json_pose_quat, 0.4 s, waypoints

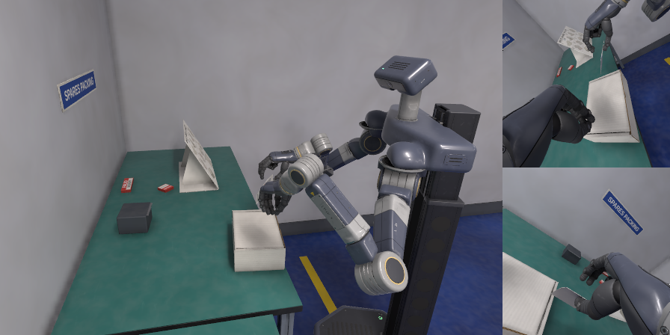R 488 -8 1039, 46 8 -88, 87 16 47, 30, tips 15 25 124, 24 69 125, 6 69 125, -10 40 66, -21 39 60. L 429 259 1050, 9 -11 -99, -60 79 -14, 0, tips 12 -44 122, 21 -50 125, 3 -52 126, -13 -51 121, -28 -53 109. Base. Camera 370 1151 1552, 14 -92 -38, -99 -16 1
{"right": {"position": [0.488, -0.008, 1.039], "rotation": [0.156, 0.622, 0.744, 0.185], "gripper": 0.030, "thumb": [0.015, 0.025, 0.124], "index": [0.024, 0.069, 0.125], "middle": [0.006, 0.069, 0.125], "ring": [-0.010, 0.040, 0.066], "little": [-0.021, 0.039, 0.060]}, "left": {"position": [0.429, 0.259, 1.050], "rotation": [0.024, -0.318, 0.946, -0.068], "gripper": 0.000, "thumb": [0.012, -0.044, 0.122], "index": [0.021, -0.050, 0.125], "middle": [0.003, -0.052, 0.126], "ring": [-0.013, -0.051, 0.121], "little": [-0.028, -0.053, 0.109]}, "base": [0.000, 0.000, 0.000]}

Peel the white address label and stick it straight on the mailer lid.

{"right": {"position": [0.480, 0.009, 1.039], "rotation": [0.170, 0.613, 0.742, 0.211], "gripper": 0.025, "thumb": [0.016, 0.025, 0.124], "index": [0.024, 0.065, 0.125], "middle": [0.006, 0.064, 0.125]}, "left": {"thumb": [0.012, -0.045, 0.122], "index": [0.021, -0.048, 0.125], "middle": [0.004, -0.050, 0.125]}}
